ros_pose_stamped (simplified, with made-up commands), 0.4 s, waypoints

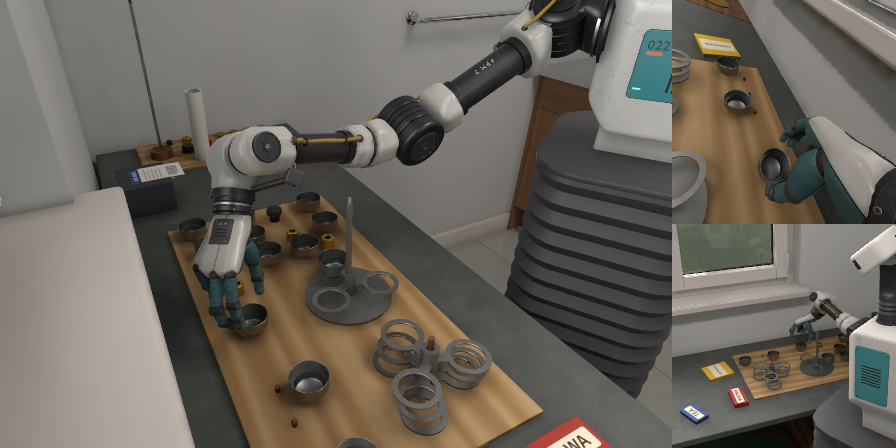R 617 -447 842, -5 17 -98, 96 26 0, 66, tips 15 6 125, 24 87 125, 6 87 125, -10 40 66, -22 39 60. Base. Camera 1007 -39 1320, -72 -46 -52, -53 85 0
pose: {position: {x: 0.6168, y: -0.4472, z: 0.8419}, orientation: {x: -0.604, y: -0.792, z: -0.053, w: 0.071}}
gripper: {position: 0.0656}
thumb: {thumb_x: 0.0152, thumb_y: 0.0062, thumb_z: 0.1245}
index: {index_x: 0.0240, index_y: 0.0867, index_z: 0.1255}
middle: {middle_x: 0.0061, middle_y: 0.0868, middle_z: 0.1253}
ring: {ring_x: -0.0099, ring_y: 0.0402, ring_z: 0.0661}
little: {little_x: -0.0215, little_y: 0.0391, little_z: 0.0598}
base: {forward: 0.0000, left: 0.0000, turn_left: 0.000}

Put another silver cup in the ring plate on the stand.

pose: {position: {x: 0.6169, y: -0.4469, z: 0.8193}, orientation: {x: -0.604, y: -0.793, z: -0.054, w: 0.068}}
thumb: {thumb_x: 0.0146, thumb_y: 0.0057, thumb_z: 0.1245}
index: {index_x: 0.0240, index_y: 0.0876, index_z: 0.1255}
middle: {middle_x: 0.0060, middle_y: 0.0873, middle_z: 0.1253}
ring: {ring_x: -0.0099, ring_y: 0.0405, ring_z: 0.0654}
little: {little_x: -0.0211, little_y: 0.0392, little_z: 0.0591}
base: {forward: 0.0000, left: 0.0001, turn_left: 0.000}
